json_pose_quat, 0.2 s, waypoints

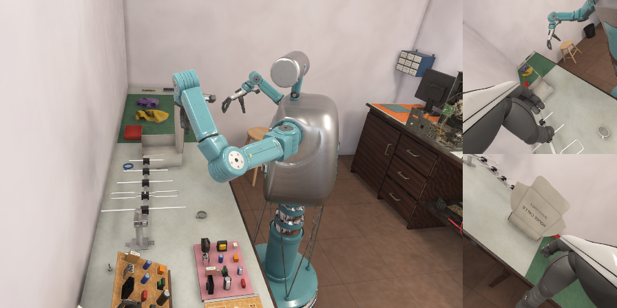R 430 -395 233, 0 0 -100, 90 43 0, 96, tips 15 -12 123, 21 106 124, 4 106 125. L 428 324 413, -1 0 -100, -47 88 0, 38, tips 15 -20 124, 21 -74 125, 4 -73 125. Base. Camera 23 1313 886, 20 -86 -47, -96 -27 9
{"right": {"position": [0.430, -0.395, 0.233], "rotation": [0.000, -0.535, -0.845, 0.000], "gripper": 0.096, "thumb": [0.015, -0.012, 0.123], "index": [0.021, 0.106, 0.124], "middle": [0.004, 0.106, 0.125]}, "left": {"position": [0.428, 0.324, 0.413], "rotation": [0.004, 0.243, -0.970, 0.000], "gripper": 0.038, "thumb": [0.015, -0.020, 0.124], "index": [0.021, -0.074, 0.125], "middle": [0.004, -0.073, 0.125]}, "base": [0.000, 0.000, 0.000]}

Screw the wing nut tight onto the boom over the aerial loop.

{"left": {"position": [0.428, 0.325, 0.413]}, "base": [-0.005, 0.007, 0.029]}
